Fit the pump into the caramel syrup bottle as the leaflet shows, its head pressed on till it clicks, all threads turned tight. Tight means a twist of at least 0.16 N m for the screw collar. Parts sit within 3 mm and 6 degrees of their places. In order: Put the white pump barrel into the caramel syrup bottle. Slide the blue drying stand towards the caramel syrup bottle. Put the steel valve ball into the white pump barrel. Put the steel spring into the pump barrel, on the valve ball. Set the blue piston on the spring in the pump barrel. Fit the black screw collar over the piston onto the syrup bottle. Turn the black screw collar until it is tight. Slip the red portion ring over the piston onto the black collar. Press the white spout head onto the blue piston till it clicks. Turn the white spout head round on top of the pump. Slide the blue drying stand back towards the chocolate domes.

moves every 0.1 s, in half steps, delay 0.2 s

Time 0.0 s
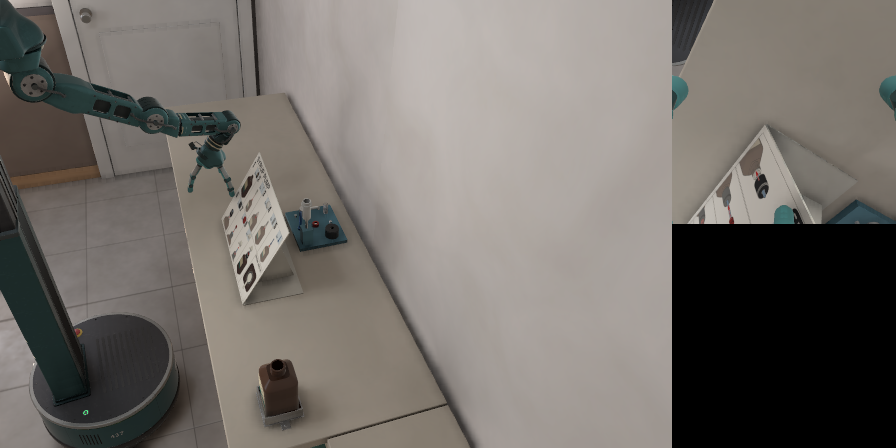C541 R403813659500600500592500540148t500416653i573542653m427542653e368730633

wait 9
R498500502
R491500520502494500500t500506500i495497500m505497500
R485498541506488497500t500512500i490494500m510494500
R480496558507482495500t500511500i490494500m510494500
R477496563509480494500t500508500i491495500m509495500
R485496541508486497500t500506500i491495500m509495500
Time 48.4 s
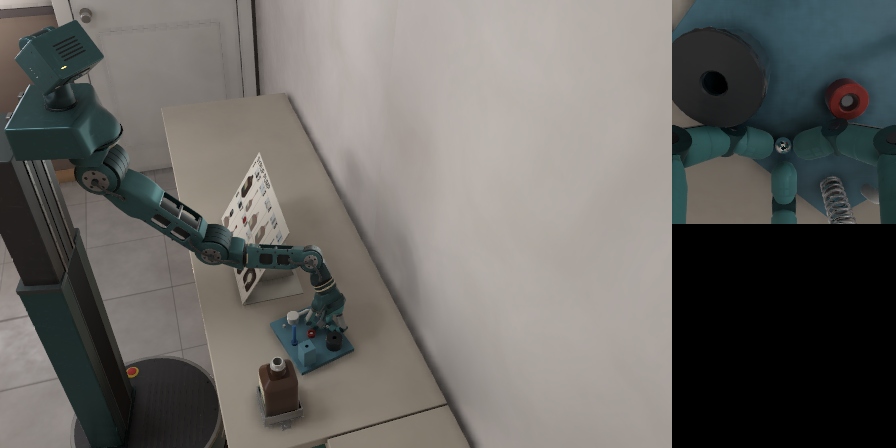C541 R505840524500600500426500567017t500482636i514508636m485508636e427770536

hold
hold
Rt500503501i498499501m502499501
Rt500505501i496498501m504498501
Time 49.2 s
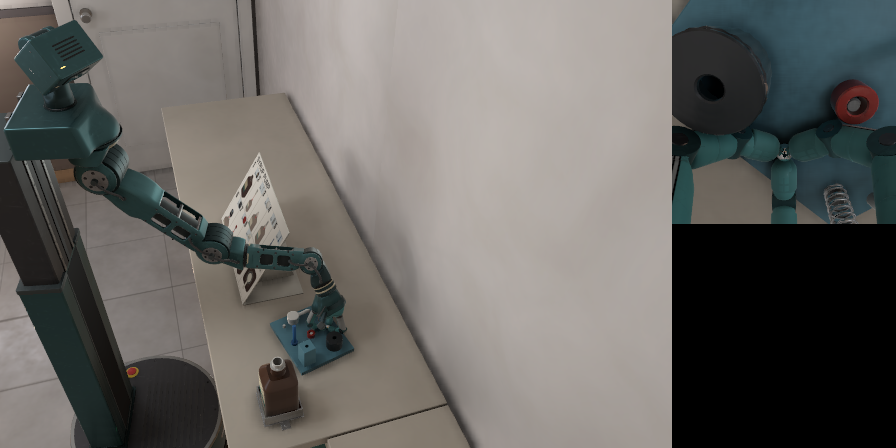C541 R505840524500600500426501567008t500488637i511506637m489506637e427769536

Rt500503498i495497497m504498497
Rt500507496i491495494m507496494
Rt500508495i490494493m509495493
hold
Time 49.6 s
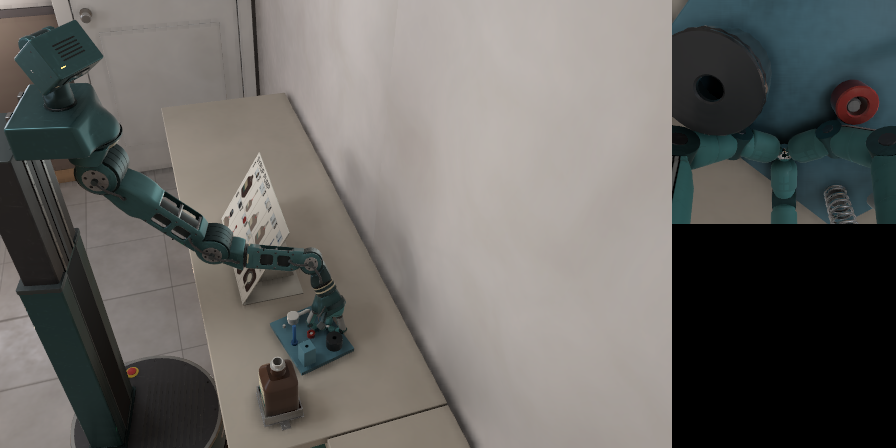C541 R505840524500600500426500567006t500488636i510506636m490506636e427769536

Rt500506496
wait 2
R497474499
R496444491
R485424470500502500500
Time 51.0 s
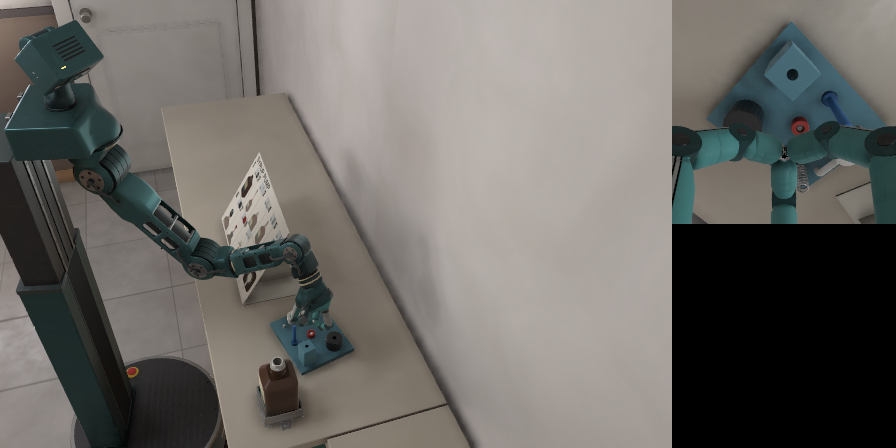C541 R493807501500600500430500571006t500489635i510506635m491505635e421774524

R463438420500510500500
R458464411501510502500
R454488407501512502500
R457498412498510501500
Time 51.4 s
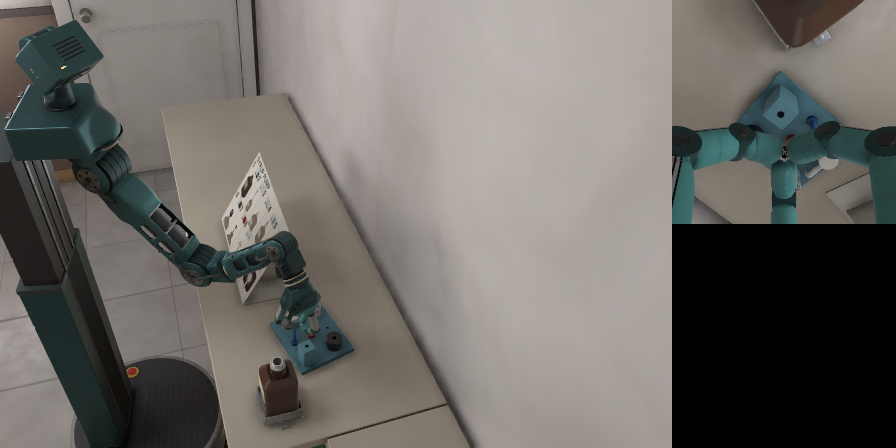C541 R485793484501600500434501576006t500489635i510506635m491505635e421772515

R462498423498508501500
R471500441
R480500459500502500500
R490500480
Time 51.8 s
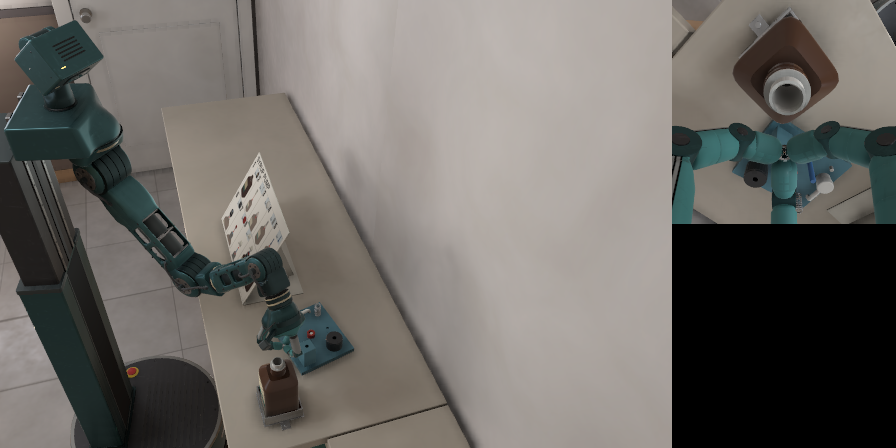C541 R476792466500600500440500580006t500489635i510506635m491505635e417771507

R497500495
hold
hold
R498508501
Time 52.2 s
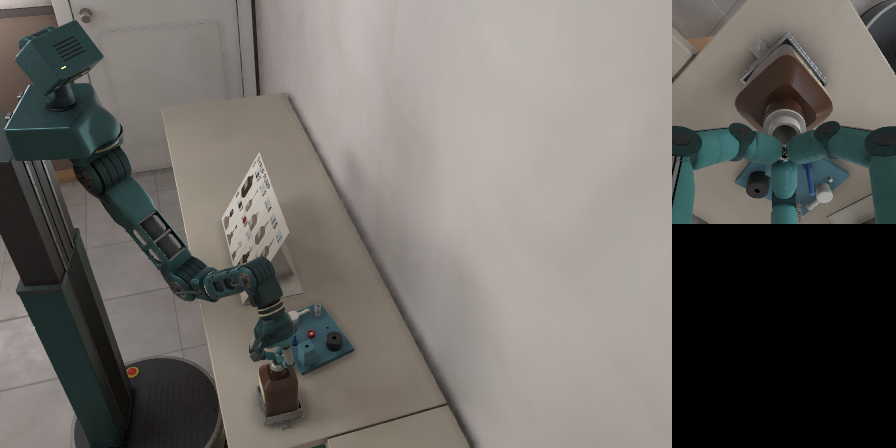C541 R474792462500600500440500580006t500489635i510506635m491505635e417771505

R496516502
R498516501
R500512500500502500500t500504497i493495495m507496496
R501508502500504500500t500502499i497498498m502499498
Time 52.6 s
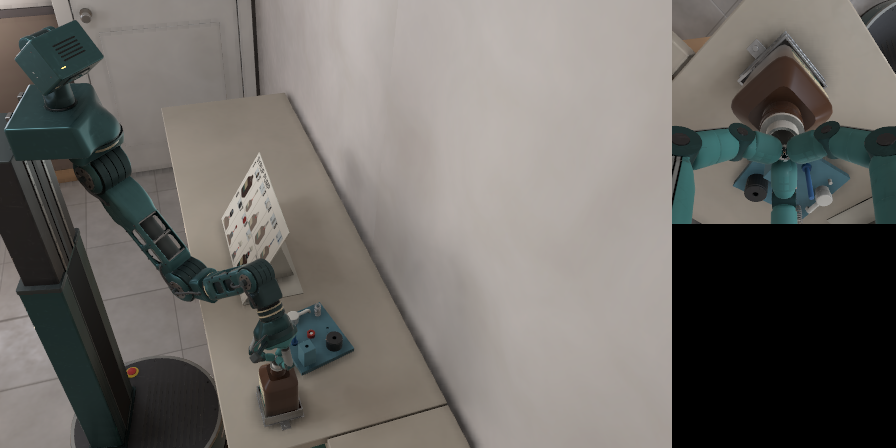C541 R474795462500600500440500580006t500489635i510506635m491505635e416772506

R501502502500506500500t500499500i501500500m499500500
Rt500499500m499501500
Rt500498500i501501500m499501500
Rt500498499i502501499m498501499
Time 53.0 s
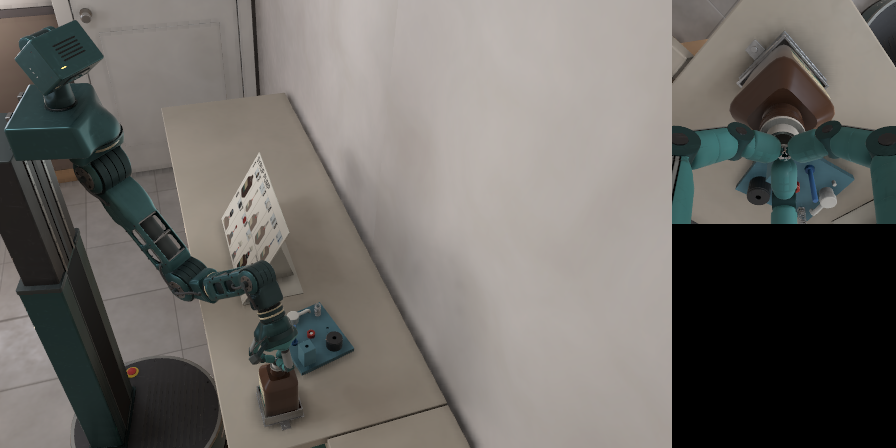C541 R474796462500600500443500582009t500487636i511507636m489506636e416772506

Rt500494500i505503500m495503500
Rt500492500i507504500m493504500
Rt500494501i506503501m494504501
hold
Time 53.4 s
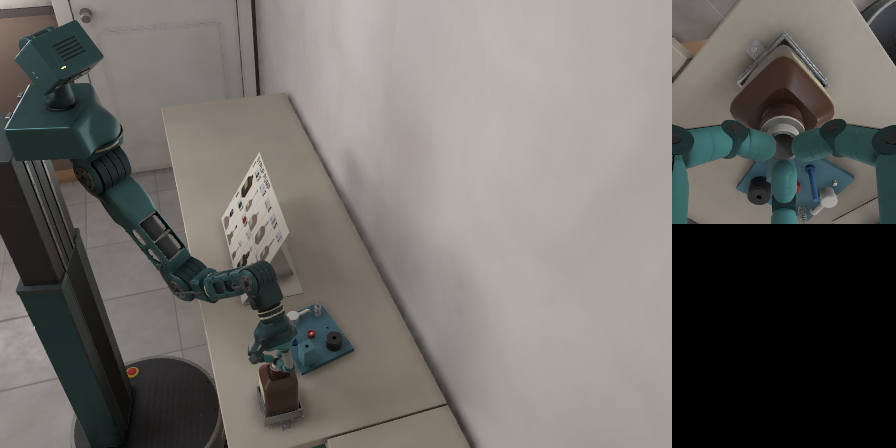C541 R474796462500600500443500582022t500480636i517510636m484509636e416772506

Rt500499501
Rt500499500
hold
hold
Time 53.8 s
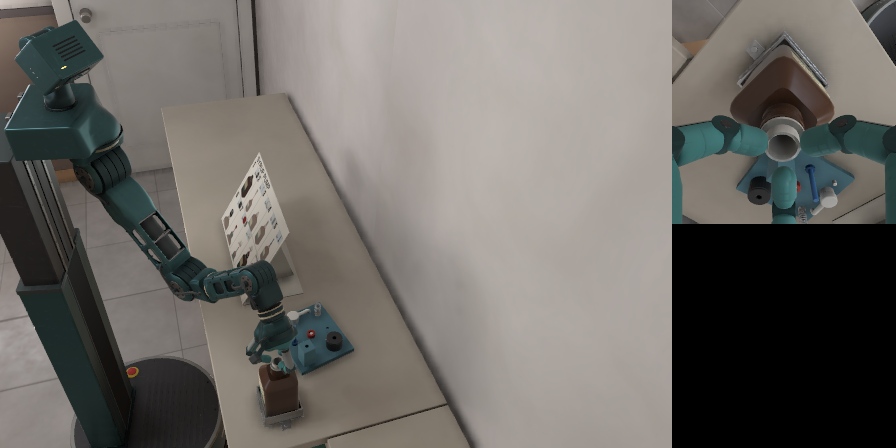C541 R474796462500600500443500582027t500478637i519511636m481511636e416772506

R501470506500498500500t500499500i501501500m498501500
R504446516500496500500
R515462548500488500500
R525498581500478500500
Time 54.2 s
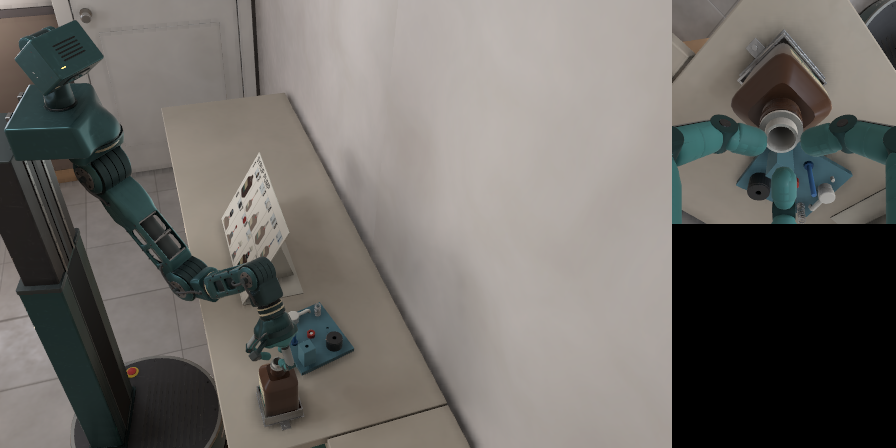C541 R475789465500600500441500581029t500477636i520511636m480512636e418771506

R530524597500472500500
R531538599500472500500
R529544595500472500500
R529544595500472500500
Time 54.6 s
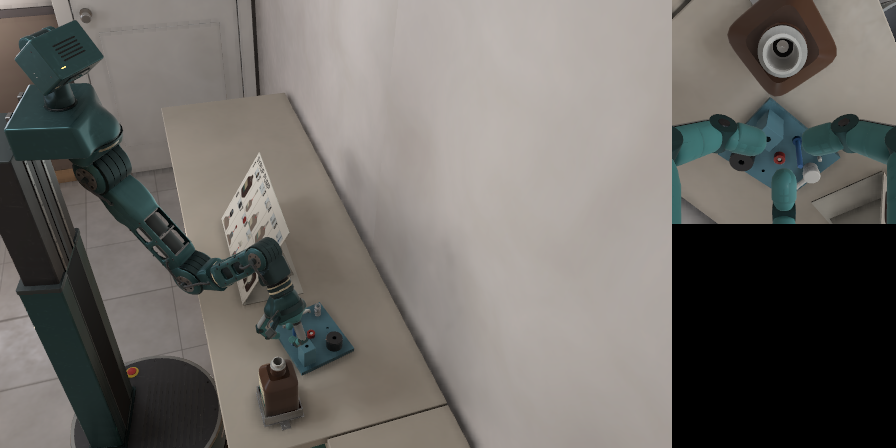C541 R480793483500600500428500569030t500477636i520512636m480512636e418774515

R528544593500472500500
R528544593502472499500
R529544595502472499500
R529544595500472500500
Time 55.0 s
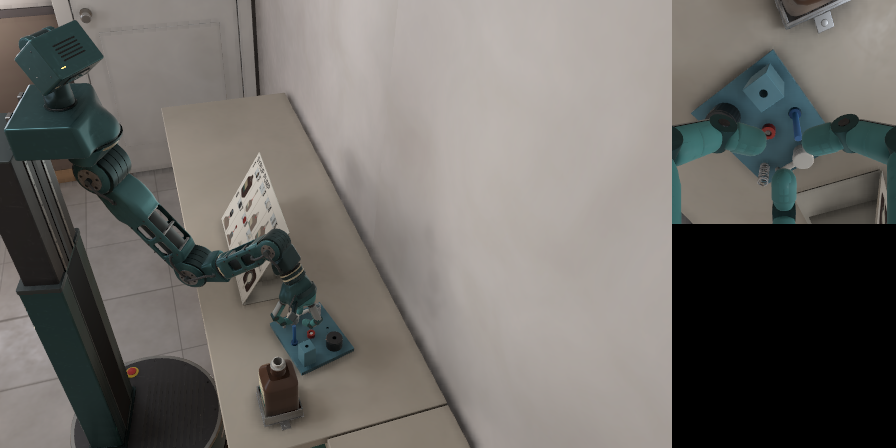C541 R487803503500600499415500552030t500477636i520512636m480512636e416778525

R528544593500472500500
R529542590502472499500
R526538583502476499500
R523534573502478499500
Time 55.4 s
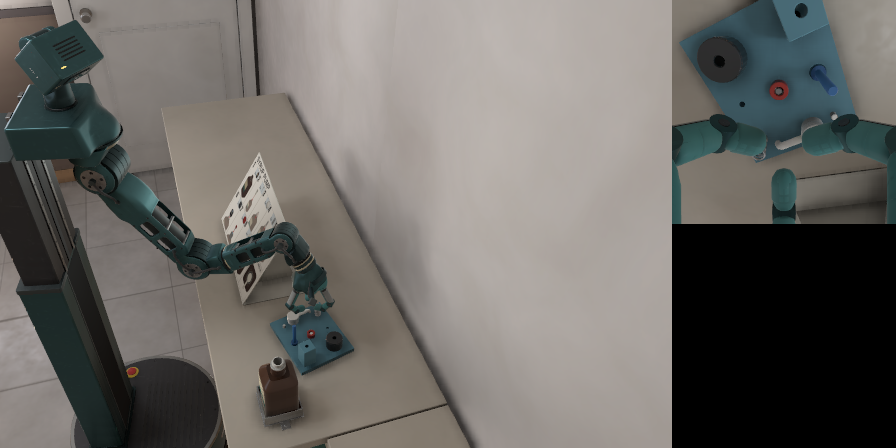C541 R494813526500600500405500531030t500477636i520512636m480512636e415779533

R517526556502482499500
R512516539500488500500
R508508521500494500500
hold
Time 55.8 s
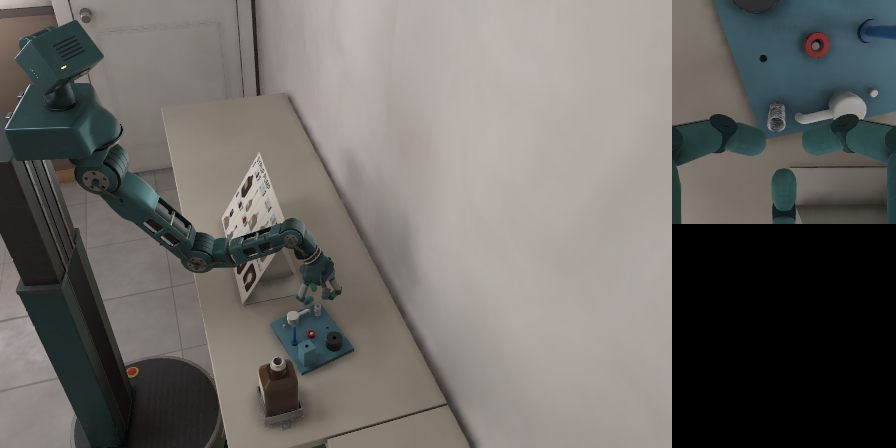C541 R497818536499600500402499520030t500477636i520512636m480512636e416779538

hold
hold
hold
R500514500
R500532500
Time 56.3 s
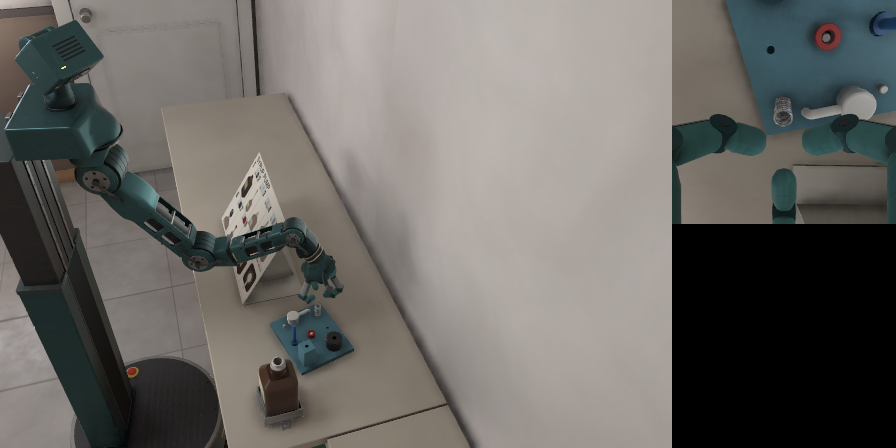C541 R497818537499600500402499519030t500477636i520512636m480512636e417778538

R497546499
R497552499
R500550500
R500540500
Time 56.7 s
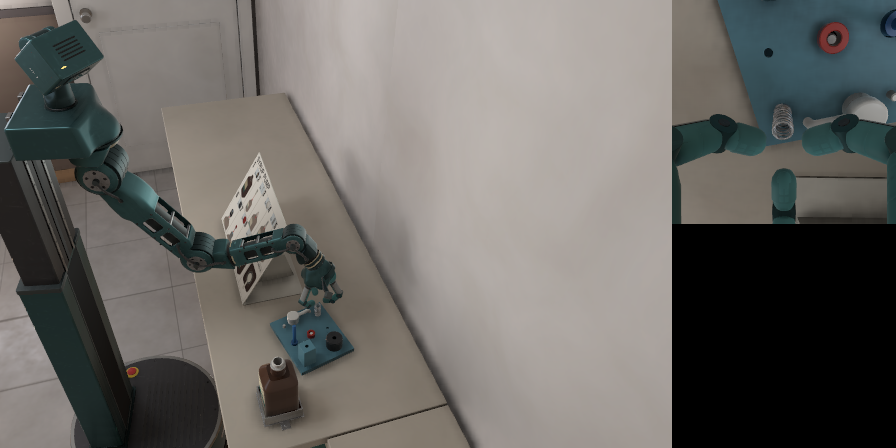C541 R497827537499600500402499519030t500477636i520512636m480512636e415780538

R500524500
R500514500
R500506500
hold
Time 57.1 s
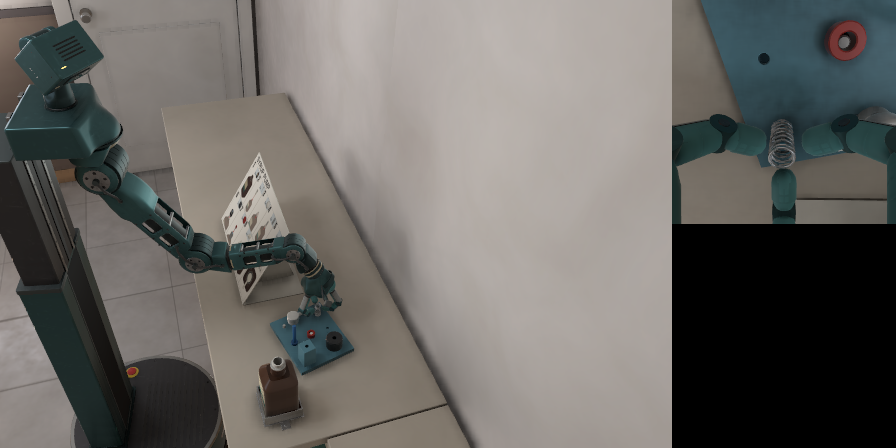C541 R497833537499600500402499519030t500477636i520512636m480512636e414780538

hold
Rt500503500i498499500m502499500
Rt500505500i496498500m504498500
Rt500505500i496498500
Rt500504500i496498500m504498500
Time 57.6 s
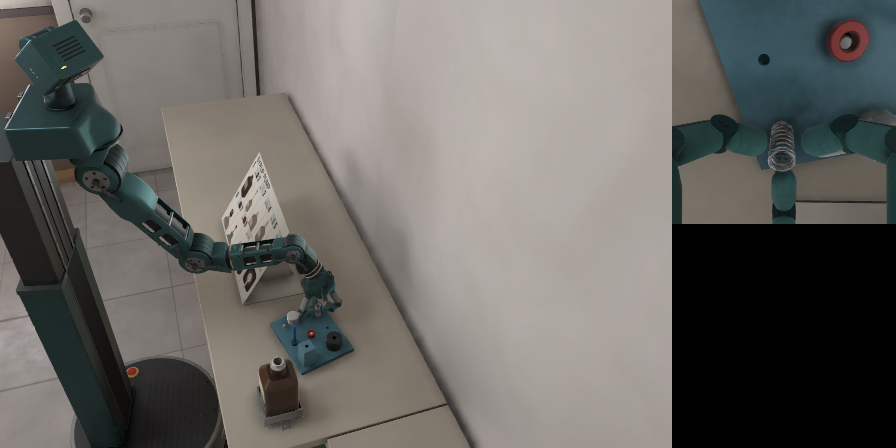C541 R497834537499600500402500519024t500481636i518510636m482510636e414780538

Rt500503500i496498500m504498500
Rt500503500i496498500m504498500
Rt500504500i496498500m504498500
Rt500500499i498499499m501499499
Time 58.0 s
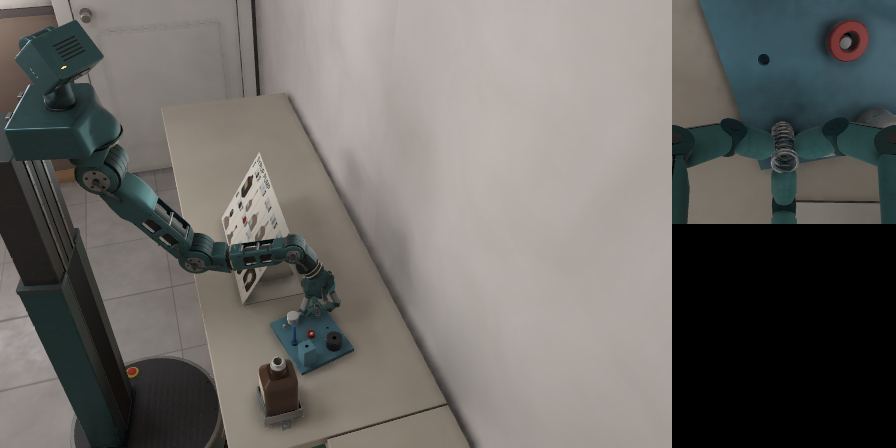C541 R497834537499600500402500519016t500484637i514508637m485508637e414780538

Rt500501498i496498497m504498497
Rt500504496i493496494m506496494
Rm506496495
Ri495497496
